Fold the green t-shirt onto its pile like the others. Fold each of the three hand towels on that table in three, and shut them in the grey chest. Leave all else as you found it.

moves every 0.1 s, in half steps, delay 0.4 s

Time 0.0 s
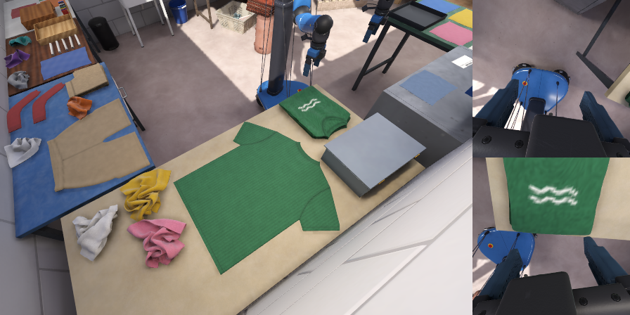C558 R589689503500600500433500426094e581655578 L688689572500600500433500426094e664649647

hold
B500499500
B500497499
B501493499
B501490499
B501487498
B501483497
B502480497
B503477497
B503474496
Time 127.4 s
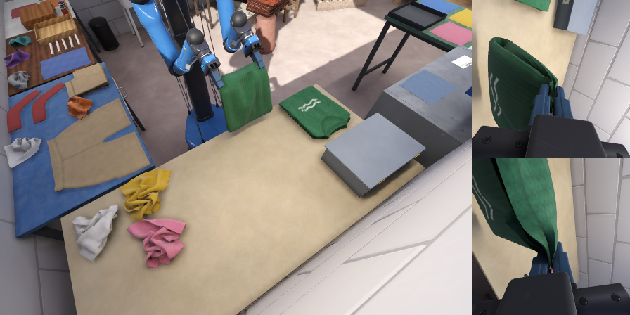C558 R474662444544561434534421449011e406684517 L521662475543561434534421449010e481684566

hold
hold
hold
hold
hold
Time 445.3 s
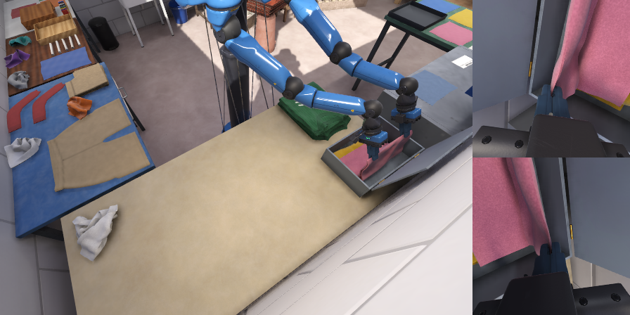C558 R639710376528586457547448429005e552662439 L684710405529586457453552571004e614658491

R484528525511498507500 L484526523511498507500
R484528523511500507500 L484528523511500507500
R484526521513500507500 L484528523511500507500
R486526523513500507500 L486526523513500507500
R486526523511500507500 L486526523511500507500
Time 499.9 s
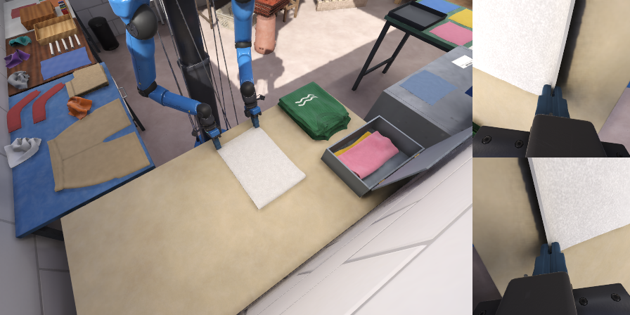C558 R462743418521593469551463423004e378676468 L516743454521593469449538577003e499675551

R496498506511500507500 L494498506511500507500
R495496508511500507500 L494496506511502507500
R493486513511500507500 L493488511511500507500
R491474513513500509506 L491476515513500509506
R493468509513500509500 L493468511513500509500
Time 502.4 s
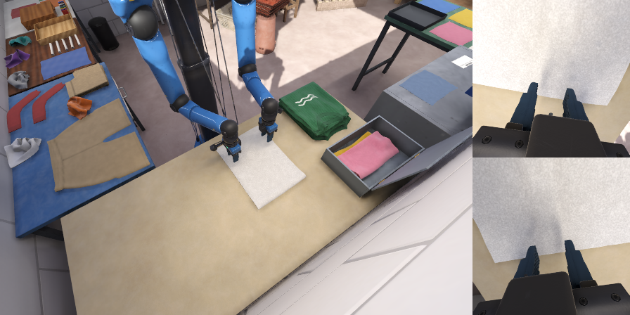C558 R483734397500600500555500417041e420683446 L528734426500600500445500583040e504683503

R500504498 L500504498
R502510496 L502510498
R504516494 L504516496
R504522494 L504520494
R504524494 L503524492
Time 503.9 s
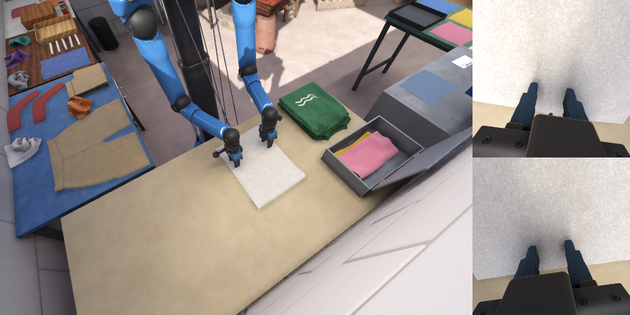C558 R484746395500600500556500417041e422683444 L529746424500600501444500583040e505683500

R500504500500500500490 L500506500500500500490
R500504500500500500490 L500504500500500500490
R500504500500500500490 L500504500500500500490
hold
R498504500502500502503 L500504502500500500496
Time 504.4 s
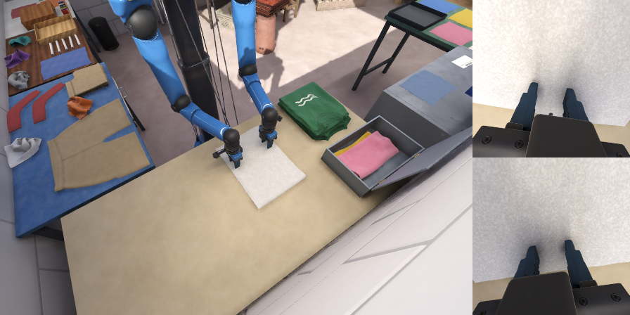C558 R484747395500600500556500417041e422683444 L529747424500600500444500583040e505683500

L500504502500500500503
R498504500500500500500
R498504500500500500490 L500504502502500500492
R498504502500500500490 L500504502502500500490
R498504500500500500490 L500506500500500500490
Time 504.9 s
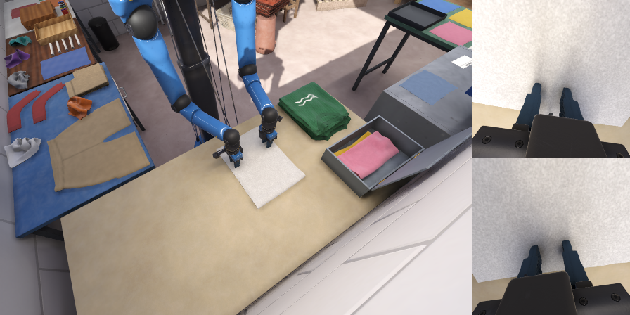C558 R484747394500600500556500417034e422682444 L529747424501600500444501583030e505683501

L500504500500500502490
L500504502
R500504502500500502503
L500506502502500500503
R500504500502500500490 L500506502502500500494
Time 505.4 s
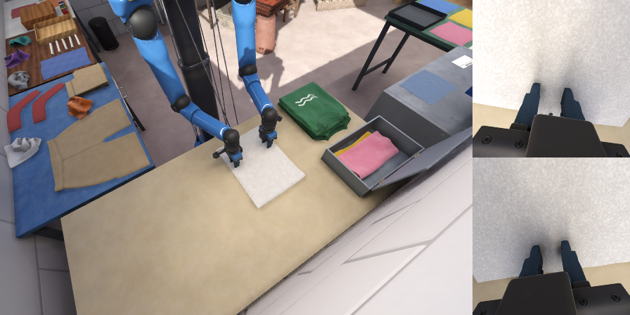C558 R484747394500600500556500417025e422683444 L529747424501600500444501583030e505683500

R500504500502500500490
R498504500500500500490 L500506502500500500500
L500504502500500500490
hold
L498506502502500500503
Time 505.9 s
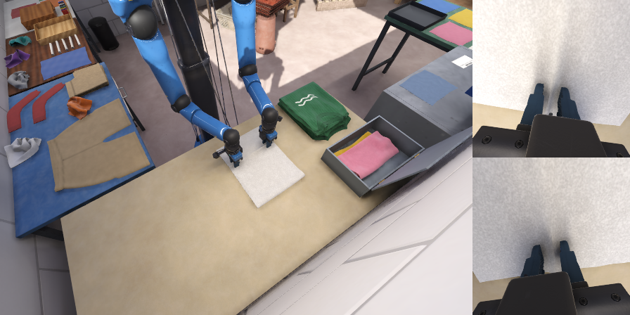C558 R484747394500600500556500417027e422682444 L529747424500600500444500583026e505683500

R498504502500500502493 L500506502502500500494
hold
L500506502500500502490
R498504502502500500504 L500504502500500500490
hold
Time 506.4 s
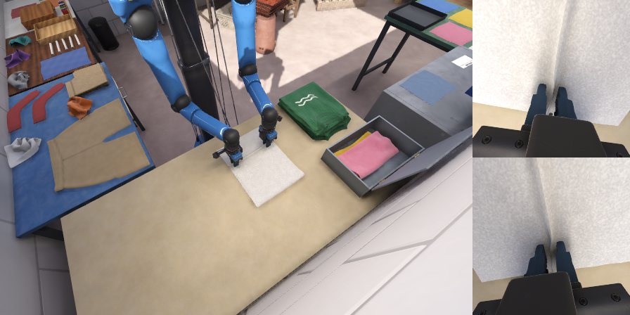C558 R484747394500600500556500417018e422683444 L529747424501600500444500583019e505683500

L498506502502500500503
R498504500500500502495 L498506502502500502497
hold
L500504502500500500500
hold
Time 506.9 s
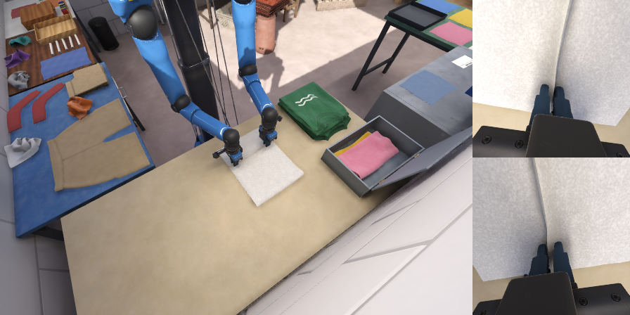C558 R484747395500600500556500417012e422683444 L529747424501600500444500583012e505683500

hold
hold
hold
R498506502500500500490 L498506502500500500490
hold
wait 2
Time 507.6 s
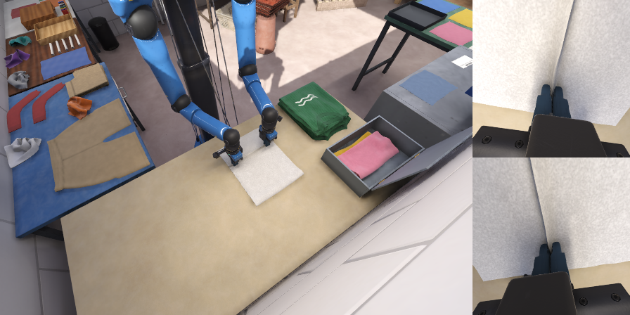C558 R484747394500600500556500417006e422683444 L529747424501600500444500583006e505683500

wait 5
R500488500 L500488500
R502470498 L502470498
R505450492 L505450492
R507434487498500498500 L509434487
R511428481496500496500 L513428481496500496500
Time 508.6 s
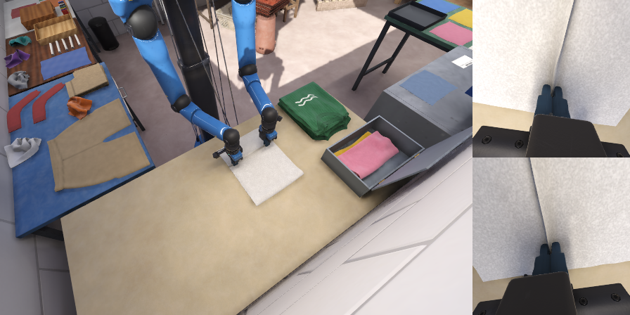C558 R484747394500600499556499417005e422683444 L529747424501600499444501583004e505683501

R516430477494500496500 L514430477494500494500
R520434470494500496500 L518434473494500494500
R522434466494500496500 L524434468492500495500
R523436464492502495500 L523436464492500495500
R525438466489502493500 L523438464492502495500
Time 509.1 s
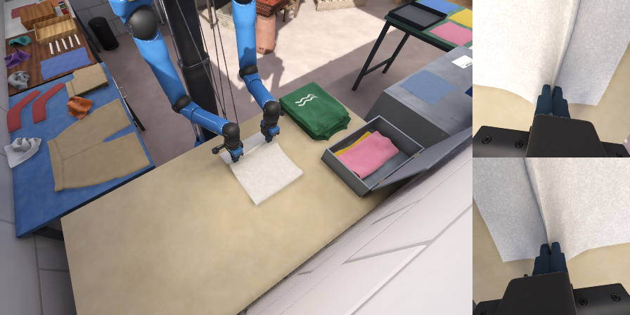C558 R486731391502600497556497417005e424682442 L531731421502600497444503583004e506683497

R527440466487502491500 L525440462487502493500
R527440464485502491500 L529440462485502489500
R529442462483502491500 L533442459483502489500
R533444461483502489500 L535444457483502489500
R535444461483502489500 L537444457483502489500
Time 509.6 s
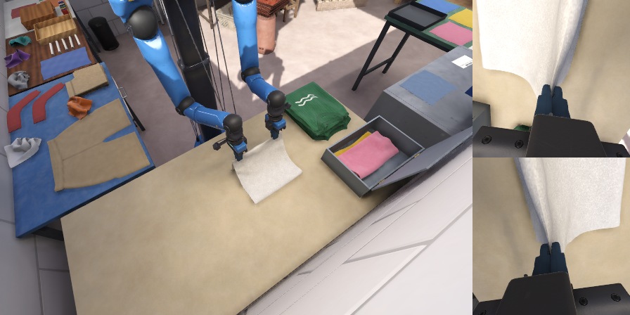C558 R493713382507599490555487417005e431680436 L537713412507599490445512583004e509681489

R535444463483502489500 L537444457483502489500
R535444465485502489500 L537444459485502489500
R533444465487504491500 L537444461487504491500
R534444467487504493500 L539444463489504493500
R536446471490504495500 L539446465490504495500
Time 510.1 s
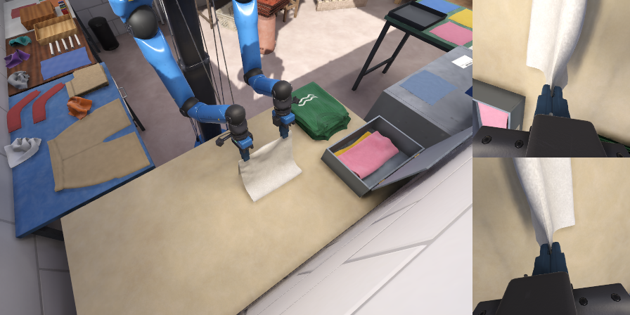C558 R502697371516595475551470420005e438677431 L547697400516595475449530580004e513678481

R538446473492504495500 L542446467490504495500
R540446475492504495500 L544446469492504495500
R540444475492504495500 L544444469492504495500
R538446477492504495500 L542444469492504495500
R536444477492504495500 L540444469492504495500
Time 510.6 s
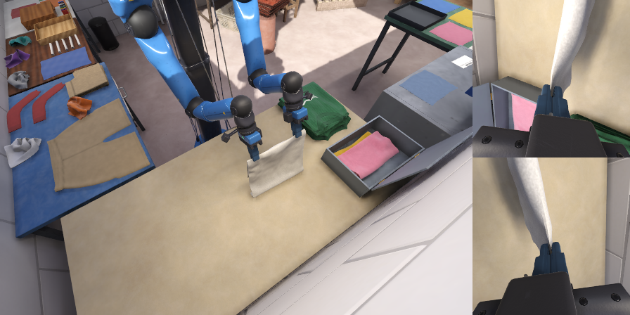C558 R511682362521591464546458422005e447671425 L557682390521591464454542578004e519672471

R534442477492506497500 L538442469492506495500
R532442477492506497500 L536442467492506497500
R530442478492506495500 L536442467492506497500
R528440478492506495500 L534440467494506496500
R527438480494506496500 L532438468494508496500
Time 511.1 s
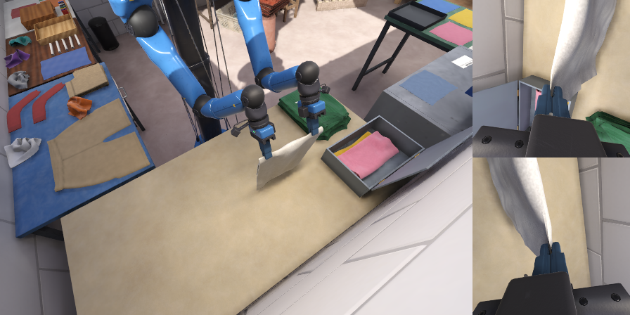C558 R522667355523587457541451423005e458662419 L569667381524587457459549577004e528664461

R525438480494508496500 L530436468492508497500
R525440480494508496500 L530440470492506497500
R519450485494506496500 L524450476494504496500
R513464491 L515464483496504496500
R506482496496502498500 L505480492
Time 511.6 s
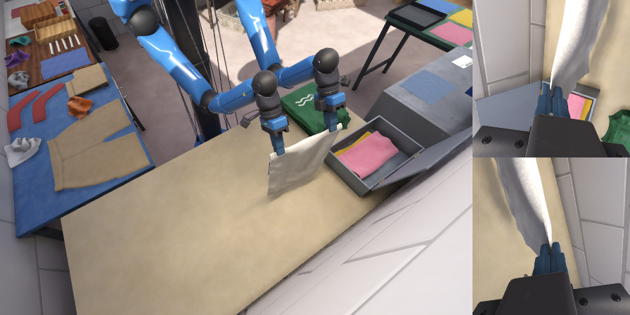C558 R530652350523584450536445424005e466654415 L578652372523584451465554576004e534655454

R500492498
hold
R500498502500500500500
R500500502
hold
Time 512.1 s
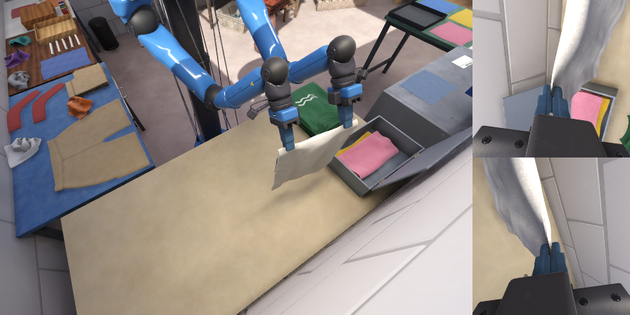C558 R534641346523581446531441425005e471646412 L583641366523581446469559575004e539647449

hold
hold
hold
hold
hold
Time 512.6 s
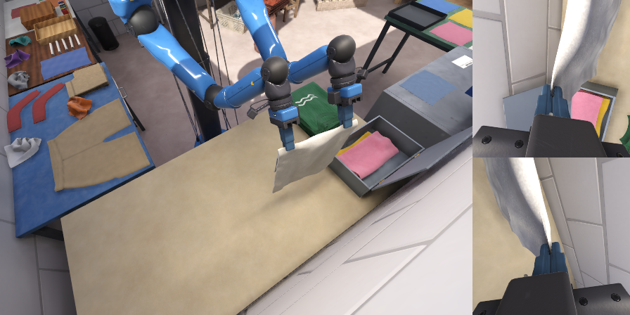C558 R534641346522581446531441425005e471646412 L583641366523581446469559575004e539647449

hold
B500501501
B502507503
B504518507
B506530512
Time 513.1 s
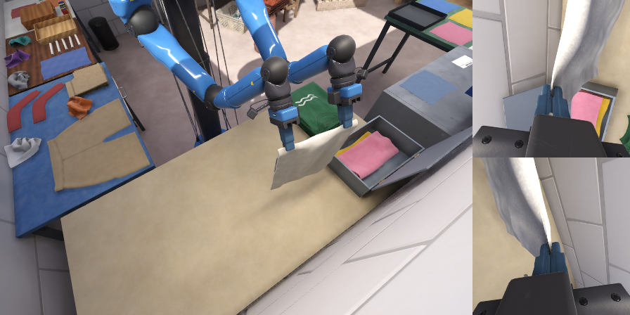C558 R534641346522581446531441425005e471646412 L583641366523581446469559575004e539647449

B508541517
B510550521
L513502507 B511556524
B512560526
B513562527
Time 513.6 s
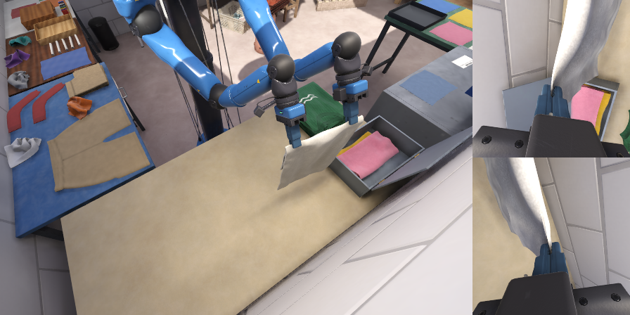C558 R546641351525581447533441426005e486646417 L594640373525581447468559574004e552647456

B512561526
B511558525
B511553523
B510546519
B507536515
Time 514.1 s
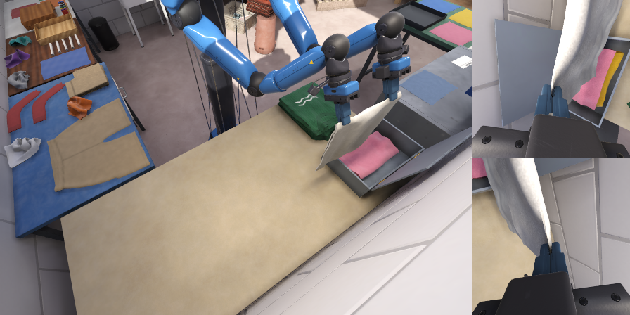C558 R587641372528581449539441429005e517646431 L634641398529581449461559571004e580647475

B505525511
B503513506
R487496493
hold
R492498495500498500500
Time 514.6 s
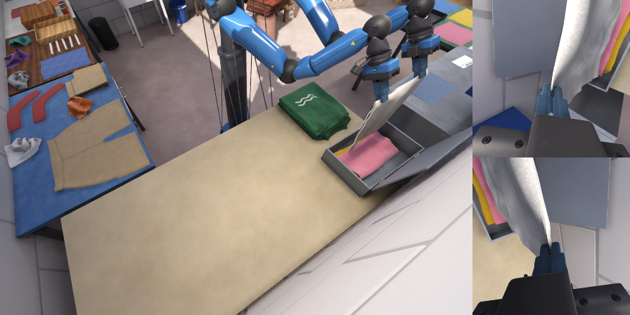C558 R625641397532581451545441433005e551646449 L670642426533581451455559567004e610647498

hold
R506500506
hold
hold
hold
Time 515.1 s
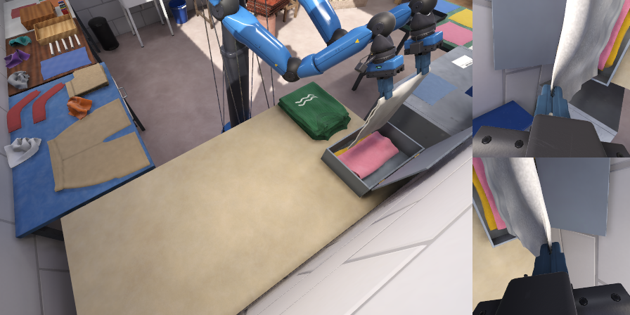C558 R625641397533581452546441433005e551646449 L669641427534581452455559567004e610647499

hold
hold
hold
hold
hold
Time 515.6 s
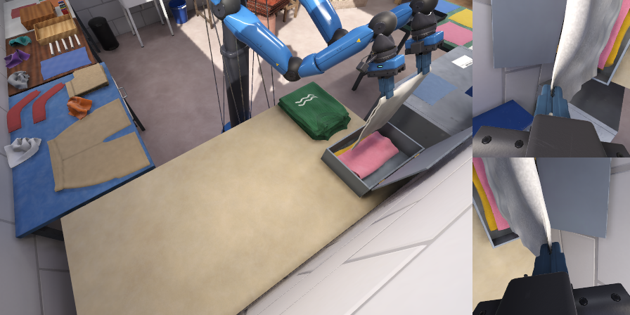C558 R627641398533581451546441433005e552646449 L671641428533581452455559567004e611647499

hold
hold
hold
hold
hold
